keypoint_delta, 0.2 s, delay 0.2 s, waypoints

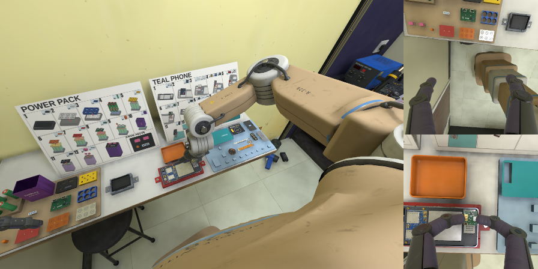R -33 589 360, -12 94 32, 93 0 38, 17, tips 0 -17 130, 0 16 131. L -422 384 34, 0 100 0, 86 0 51, 126, tips 0 75 146, 0 -74 147. Base. Head -30 50. Camera 619, 0 76 64, 100 0 0

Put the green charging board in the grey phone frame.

R498501501512500503484501492t500503499i500498498 L500500501 B500501500
